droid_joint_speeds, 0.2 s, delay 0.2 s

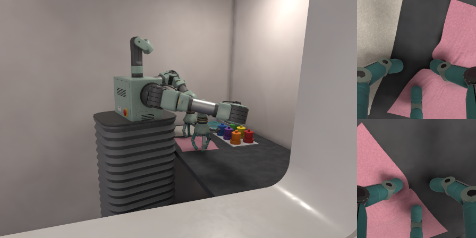R joints 77 46 -94 138 -140 107 51, 328 -185 895, 0 -1 -100, -99 -13 0, 44, tips 0 -30 147, 26 15 147, -26 15 146. L joints 99 16 -117 115 -114 76 23, 402 45 898, 0 1 -100, 61 -79 -1, 43, tips 0 30 146, 26 -15 146, -26 -15 147. Torso joints 389. Base. Camera -479 -1257 1396, 50 83 -24, 86 -52 1

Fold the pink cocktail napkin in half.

[0.00, 0.00, 0.00, 0.00, 0.00, 0.00, 0.00, 0.68, 0.000, 0.000, 0.000, 0.000, 0.000, 0.000, 0.000, 0.000, 0.000, -0.02, 0.00, -0.01, -0.01, -0.02, -0.01, 0.01, 0.70, 0.000, 0.000, 0.000, 0.000, 0.000, 0.000, 0.000, 0.000, 0.000, 0.000, 0.000, 0.000, 0.00]
